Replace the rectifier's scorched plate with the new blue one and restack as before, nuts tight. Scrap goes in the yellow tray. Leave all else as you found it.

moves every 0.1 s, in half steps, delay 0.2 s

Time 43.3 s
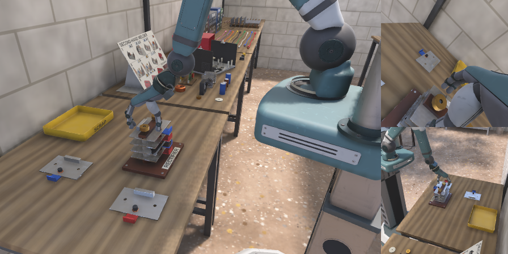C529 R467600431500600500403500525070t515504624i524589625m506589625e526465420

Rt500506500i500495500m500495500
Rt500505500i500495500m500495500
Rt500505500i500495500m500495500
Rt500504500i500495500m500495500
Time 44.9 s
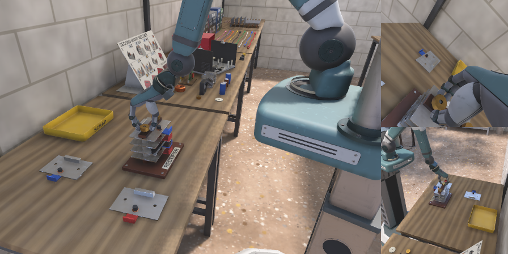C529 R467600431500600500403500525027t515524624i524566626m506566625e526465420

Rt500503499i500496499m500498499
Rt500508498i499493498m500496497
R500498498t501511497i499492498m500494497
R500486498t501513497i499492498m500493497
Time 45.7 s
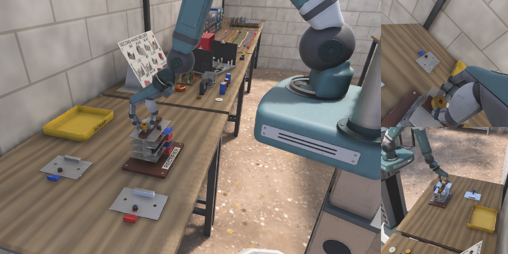C529 R467597431500600500403500525021t515527624i524564625m507562625e528463419

R446514449500486500500t502515496i498492498m499493497
R443548443500484500500t502517495i498491498m499492497
R448572447500486502500t502518495i498490497
R456590454500488502500t502519495i499488497m500491497
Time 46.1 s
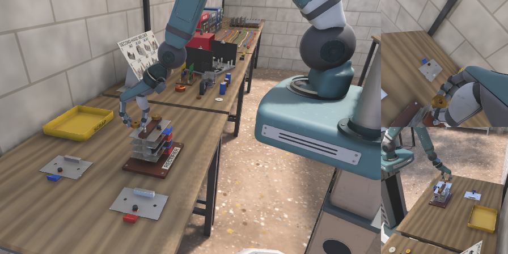C529 R459594424501600500402501518021t515528624i524564625m506562625e528463416

R460596458500490502500
R466598462498492500500
R471596469498494500500
R481582479500496502500
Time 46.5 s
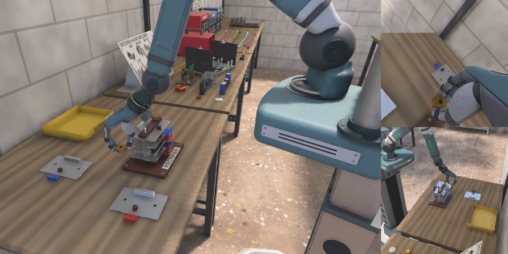C529 R450611415500600500400500509020t515528624i524564626m506561625e513478413

R490566490500498502500
R498546496
R502532498
R500516500t502514496i498492497m500494497
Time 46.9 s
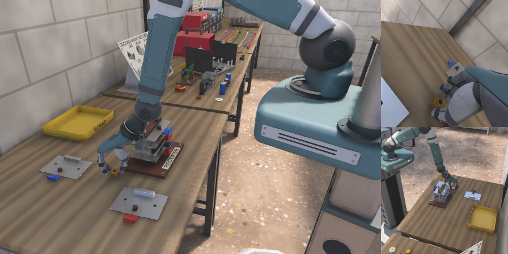C529 R445629410501600500400500506020t515527624i525563626m506561625e503493411

R500504500
Rt502515496
Rt502514496
Rt501511497i499494498m499496498
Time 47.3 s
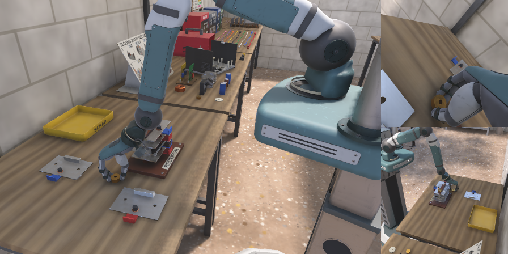C529 R445633410500600500400500506020t515527624i524563626m507561625e501496411

Rt500504499i500498499m500499499
Rt500499500i500501500m500501500
Rt500497500i500503500m500503500
Rt500495500i500505500m500505500
Rt500484500i500517500m500520500
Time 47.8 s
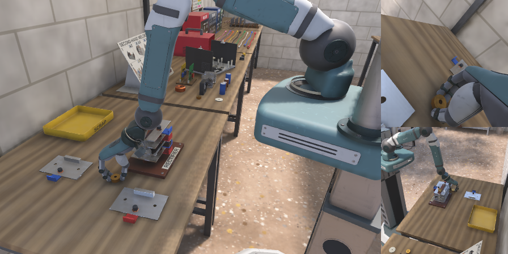C529 R445633410500600500400500506023t516526624i525565625m507562625e501496411

Rt500479500i499523500m500525500
Rt500484500i499518500
hold
Rt500498500
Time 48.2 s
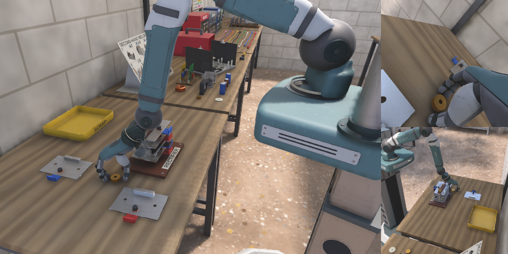C529 R445633410500600500400500506054t515512625i524581626m507580626e501496411

hold
hold
R500498500
R500486500
R500468502
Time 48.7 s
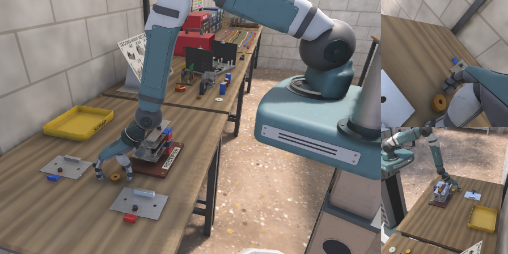C529 R445633410500600500400500506071t515504624i524590626m506589625e501496411

R504442508500502500500
R507422518500504500500
R512408533500506498500
R516404547500510496500
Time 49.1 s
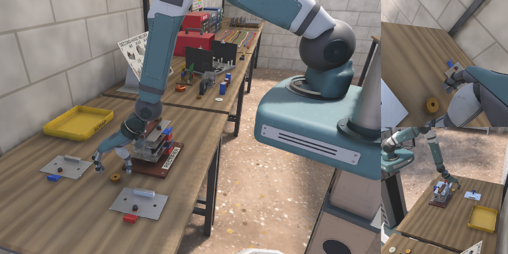C529 R446625411500600500400500507071t515504624i524590626m506589625e504491411

R519402555500512496500
R519404557500514496500
R523412565498514494500
R526422577498518492500
